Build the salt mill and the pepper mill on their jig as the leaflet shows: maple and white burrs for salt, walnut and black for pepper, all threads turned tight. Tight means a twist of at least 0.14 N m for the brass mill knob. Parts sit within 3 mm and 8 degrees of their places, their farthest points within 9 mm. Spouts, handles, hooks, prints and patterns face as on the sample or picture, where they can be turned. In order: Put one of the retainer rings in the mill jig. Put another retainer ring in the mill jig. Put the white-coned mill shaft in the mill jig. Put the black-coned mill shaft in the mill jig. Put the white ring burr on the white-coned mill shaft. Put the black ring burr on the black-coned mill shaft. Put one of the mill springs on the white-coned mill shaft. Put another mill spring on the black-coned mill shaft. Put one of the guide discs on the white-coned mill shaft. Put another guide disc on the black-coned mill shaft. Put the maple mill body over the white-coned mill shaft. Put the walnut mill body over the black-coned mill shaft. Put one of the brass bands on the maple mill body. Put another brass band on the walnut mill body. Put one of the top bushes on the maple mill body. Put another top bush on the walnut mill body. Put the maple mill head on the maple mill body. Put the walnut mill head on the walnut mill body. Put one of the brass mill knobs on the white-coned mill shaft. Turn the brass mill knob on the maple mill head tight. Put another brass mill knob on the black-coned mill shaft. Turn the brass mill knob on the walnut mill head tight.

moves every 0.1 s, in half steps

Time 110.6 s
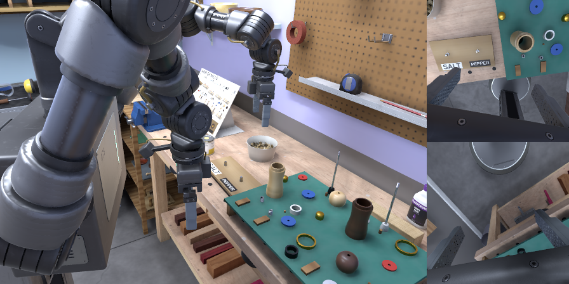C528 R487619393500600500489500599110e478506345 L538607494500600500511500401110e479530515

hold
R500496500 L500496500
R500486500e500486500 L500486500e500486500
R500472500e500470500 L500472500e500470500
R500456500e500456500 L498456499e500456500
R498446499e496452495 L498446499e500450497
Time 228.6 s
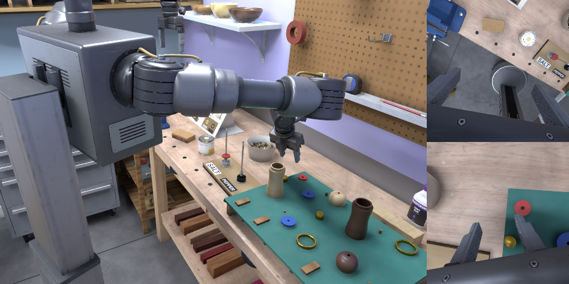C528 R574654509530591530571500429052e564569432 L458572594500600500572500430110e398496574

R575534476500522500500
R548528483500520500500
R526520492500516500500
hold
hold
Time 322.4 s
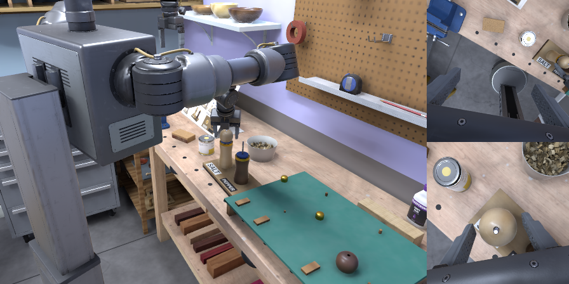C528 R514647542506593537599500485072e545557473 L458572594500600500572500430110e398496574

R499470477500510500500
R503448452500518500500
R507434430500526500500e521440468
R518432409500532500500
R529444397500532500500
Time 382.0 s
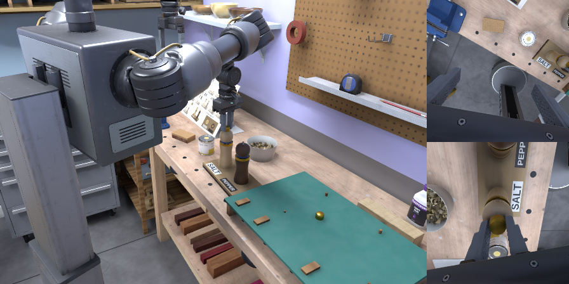C528 R514639541500600500425500434025e527540488 L458572594500600500572500430110e398496574

hold
R501500498500520500500
R501500498500538500500
R500500500500552500500
R500500500500550500500
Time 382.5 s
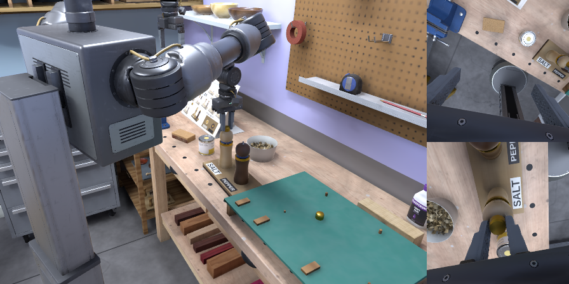C528 R514639541500600500411500454024e528541487 L458572594500600500572500430110e398496574

R500500500500534500500
hold
R500500500500504500500
hold
hold
R500500500500524500500
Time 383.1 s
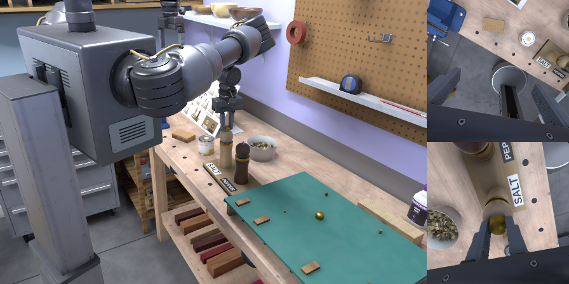C528 R514639541500600500407500463024e528543487 L457572594500600500572500430110e398496574

R500500500500546500500
R500500500500560500500e503510500
R500500500500560500500
R500500500500562500500
R500500500500558500500
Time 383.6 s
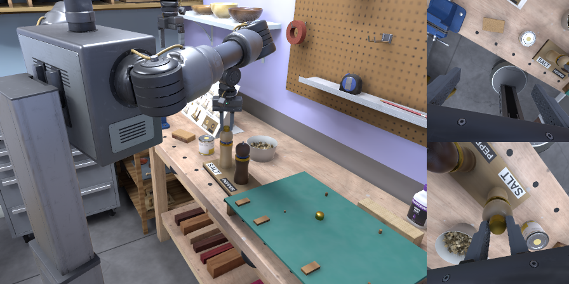C528 R514639542500600500400500510026e529545487 L457572594500600500572500430110e398496574

R501500498500540500500
R500500497500514500500
R500500497500486500500
R498500499500470500500
R500500500500474500500
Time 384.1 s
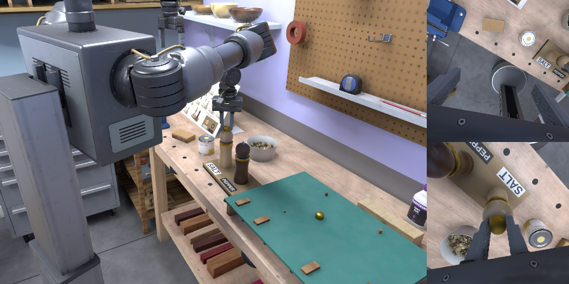C528 R514639541500600500400500509025e530546487 L458572594500600500572500430110e398496574

hold
R500500500
hold
hold
R500500500500500500518
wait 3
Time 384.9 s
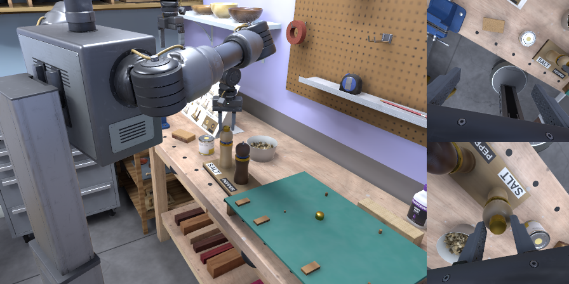C528 R514639541500600500400500506043e529546487 L458572594500600500572500430110e398496574

hold
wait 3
R500482497500494500500
R502464494500486500500
R513440482500474500500e513442480
R525430466500466500500e525436466
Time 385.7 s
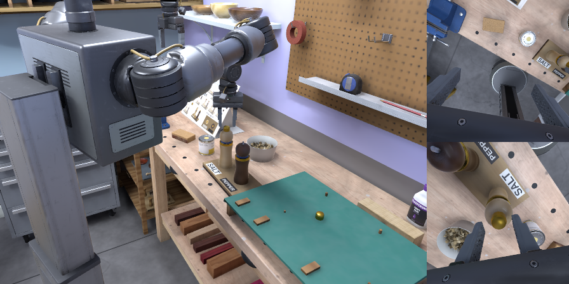C528 R514633540500600500400500498043e530541485 L458572594500600500572500430110e398496574

R543438442500460500500e546438445
R557464420500458500500e564460428
R569496407500462500500e570478420
R574516403500466500500e570494415
R572532404499470502500e564504418
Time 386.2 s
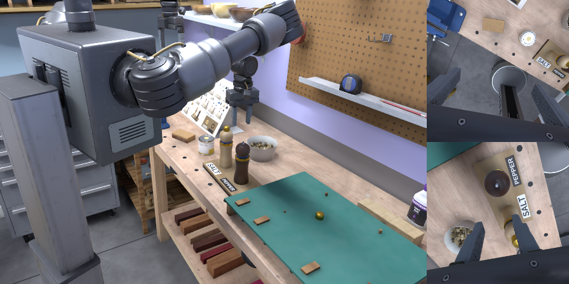C528 R528626522500600501406501466043e545532468 L458572594500600500572500430110e398496574

R572540404497470500500
R569544404498470499500
R569542404500470500500
R569544404500470500500
R570544405500470500500
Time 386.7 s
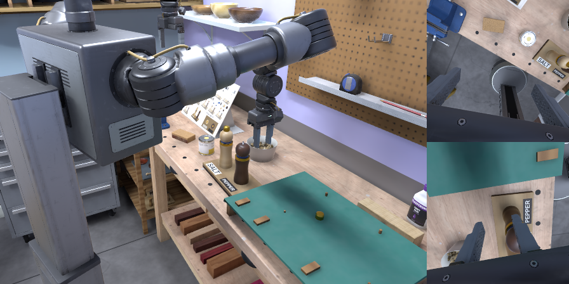C528 R545636499500600500417500444043e558536447 L457572594500600500572500430110e398496574

R572546404500470500500e537536410
R569544407500470500500e533536405
R570544405498470499500e528540406
R569542407498470499500e522542407
R569544404500470500500e515540409
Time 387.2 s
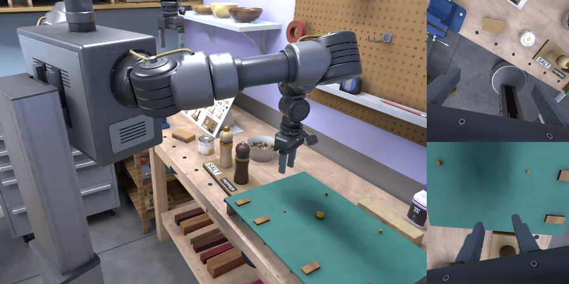C528 R562647476500600500434500425043e566545425 L458572594500600500572500430110e398496574

R570544405501470498500e510544406
R568542408501472498500
R567540410500472500500e501536421
R556534425500476500500e499530437
R545530436498480499500e497526453
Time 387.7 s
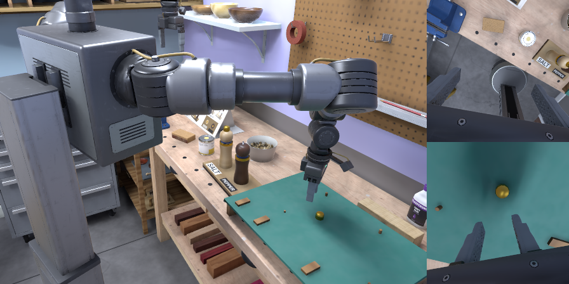C528 R578657454499600500453500412043e567554405 L458572594500600500572500430110e398496574

R532520457500486497500
R520512473501490498500
hold
R502502497500498500500
hold
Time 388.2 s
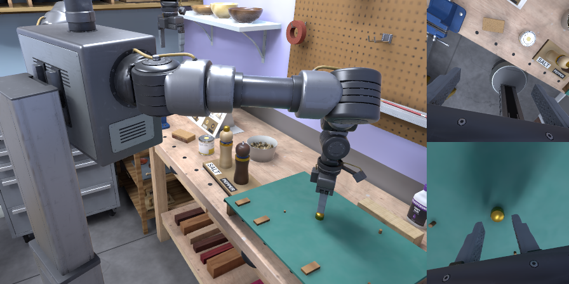C528 R583660448500600500460501408043e566556400 L458572594500600500572500430110e398496574

hold
hold
R498512499
R498528499
R500540500
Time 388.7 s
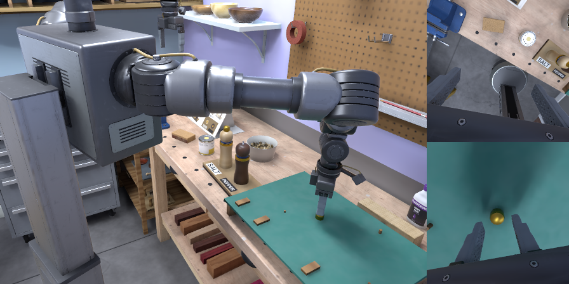C528 R582664448500600500461500408043e566557401 L457572594500600500572500430110e398496574

R502542501
R500534500
R500526500
R500514500
hold
